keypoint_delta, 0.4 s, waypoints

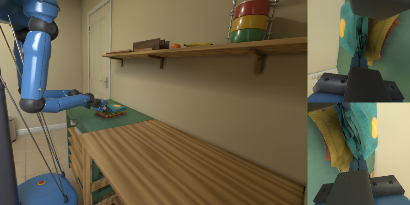R -335 330 1126, 43 55 72, 31 -84 45, 7. L -450 327 1184, 53 54 65, -31 84 -45, 5. Base. Camera 397, 2 21 98, 100 -8 0

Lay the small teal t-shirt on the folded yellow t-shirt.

R498507498504494504501501499 L498507498502495503499502499 B500500500
